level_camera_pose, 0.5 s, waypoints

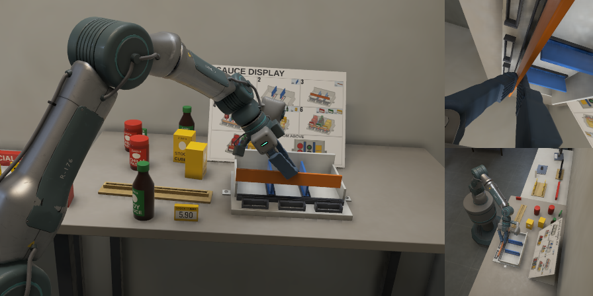R 197 484 1033, 64 77 -1, 3 -1 100, 5. Base. Camera 581, 2 38 92, 100 -5 0
R549621508564577499503499600005 B500500500

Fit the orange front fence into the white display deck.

R552626508564577499503499600000
